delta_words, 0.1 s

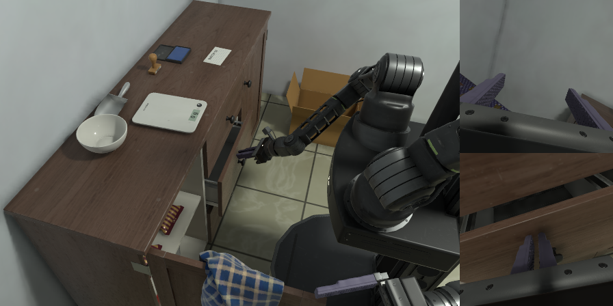R 56 1110 1070, -74 57 35, 42 -1 91, 11. L 165 581 187, -98 7 -16, -17 -12 98, 110. Camera 1273, 1 72 70, 100 -1 0

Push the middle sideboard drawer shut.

R left 30 up 2 away 9 tipleft 1 open 1 L right 0
